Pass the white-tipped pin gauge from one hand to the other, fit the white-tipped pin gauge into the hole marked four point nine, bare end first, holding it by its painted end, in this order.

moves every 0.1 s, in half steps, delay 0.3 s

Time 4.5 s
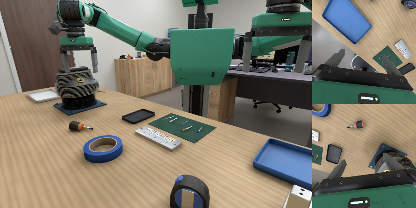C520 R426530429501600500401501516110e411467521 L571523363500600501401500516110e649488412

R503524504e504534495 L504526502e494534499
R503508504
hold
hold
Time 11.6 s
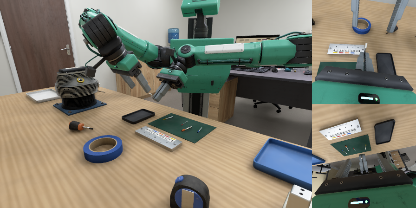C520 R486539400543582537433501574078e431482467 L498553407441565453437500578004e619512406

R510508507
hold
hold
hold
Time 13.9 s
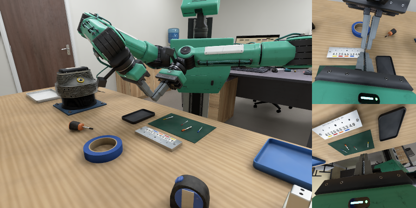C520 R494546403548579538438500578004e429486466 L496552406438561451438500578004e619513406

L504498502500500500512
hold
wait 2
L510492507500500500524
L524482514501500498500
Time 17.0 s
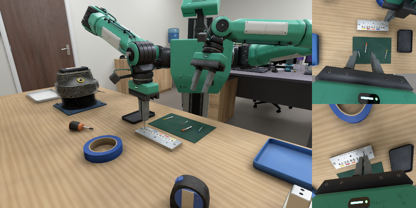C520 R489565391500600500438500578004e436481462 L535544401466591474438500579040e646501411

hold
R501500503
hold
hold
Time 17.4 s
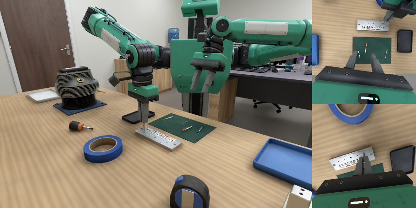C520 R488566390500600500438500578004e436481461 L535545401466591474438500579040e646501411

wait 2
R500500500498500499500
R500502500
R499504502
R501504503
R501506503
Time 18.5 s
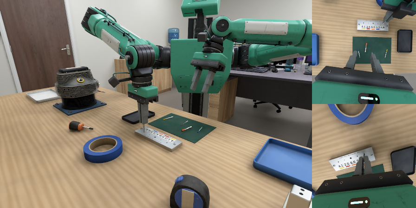C520 R488567390500600499438501578004e436482461 L535544401466590474438500579040e647501411

hold
hold
R502498501
hold
R504498502
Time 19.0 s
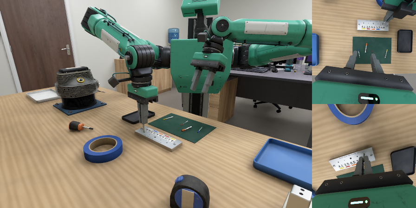C520 R488567390500600499438501578004e436482462 L535545401466591474438500579040e647501411

R503496504502500501500
R503498504
R502502501
R502504501e499512493
R501506503
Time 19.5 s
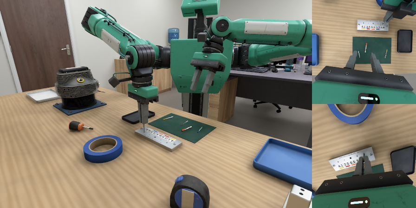C520 R488567391500600500438500578004e436482461 L535544401466591474438500579040e646501411

R501506503
R501504503
R502504501
R502504501
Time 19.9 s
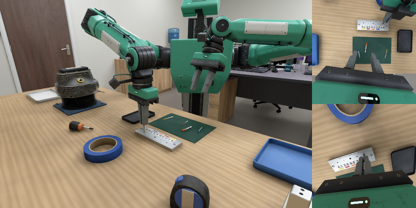C520 R488568391500600500438500578004e436483461 L535545401466591474438500579040e646501411

R502504501
R501504503
hold
hold
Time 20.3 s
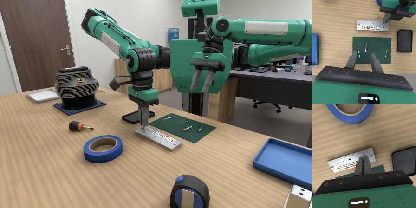C520 R488570391500600500438500578004e436483460 L535544401466591474438500579040e647501411

R502498501
hold
hold
hold
R501498503498500499514
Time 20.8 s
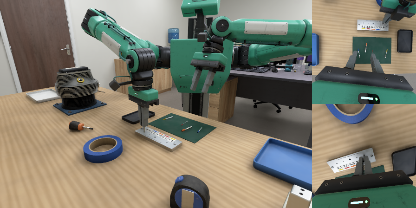C520 R488570391500600500438500578004e436483460 L535545401466591474438500579040e647501411

hold
R502498501500500500500
hold
R501496503500500500522
R501482503
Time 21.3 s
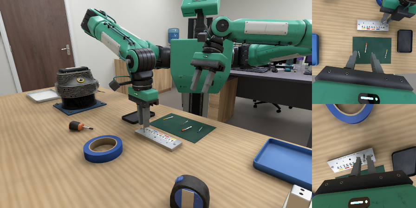C520 R488570391500600500438500578018e436483461 L535545401466591474438500579040e647501411

R501464503
R502438501
R500418500
R500414500
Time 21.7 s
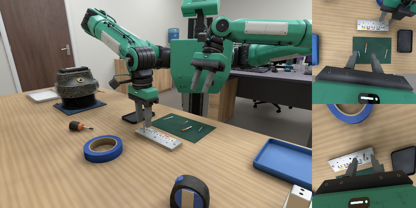C520 R489567391500600500438500578040e436483461 L535545401466591474438500579040e647501411

R502426501
R502446501e505488504
R502466501e503496499
R499486502e504500497
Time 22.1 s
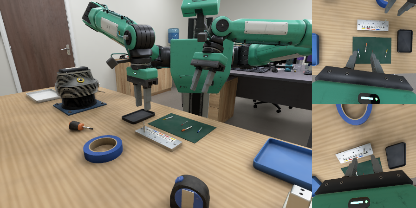C520 R488553391501600500438500578040e437477465 L535544401466591474438500579040e647501411

R501494503499500502500e504502495
hold
hold
hold
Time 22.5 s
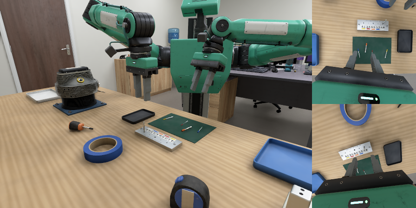C520 R488545390500600500438500578040e437474466 L535545401466591474438500579040e647501411

hold
hold
hold
hold
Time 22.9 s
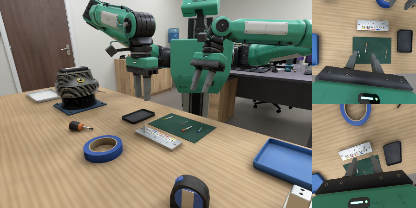C520 R488545391500600500438500578040e437474466 L535544401466591474438500579040e646501411

hold
hold
hold
hold
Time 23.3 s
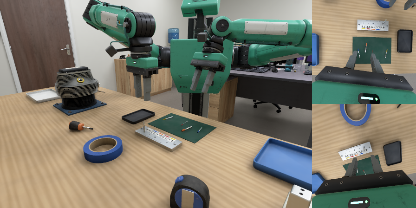C520 R488545391500600500438500578040e437474466 L535545401466591474438500579040e646501411

done
